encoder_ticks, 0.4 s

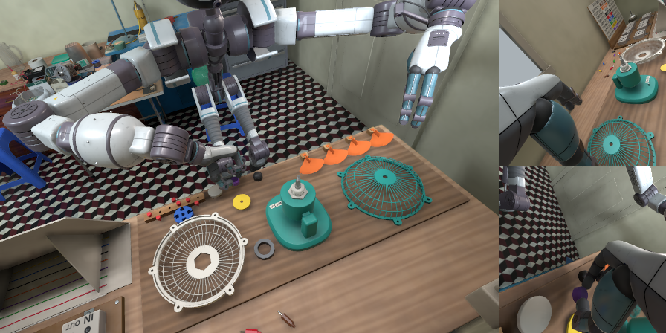R joints 128 61 -93 119 117 -52 -80, 638 -120 856, 37 21 -91, -49 87 0, 9, tips 24 36 134, 27 75 135, 9 55 79. L joints 120 65 -59 99 100 -69 -11, 776 318 1061, 12 -12 -98, -69 70 -17, 119, tips 22 14 152, 30 -130 154, 6 -130 154. Torso joints 271. Base. Camera 1143 -180 1454, -67 14 -73, 35 93 -13
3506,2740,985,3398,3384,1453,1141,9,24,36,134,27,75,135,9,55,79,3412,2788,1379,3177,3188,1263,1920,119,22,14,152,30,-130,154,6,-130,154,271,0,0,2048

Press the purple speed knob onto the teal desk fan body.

3545,2651,968,3362,3319,1515,1292,0,25,44,131,27,69,133,9,55,79,3412,2788,1379,3176,3188,1263,1920,119,22,14,152,30,-130,154,6,-130,154,271,0,0,2048
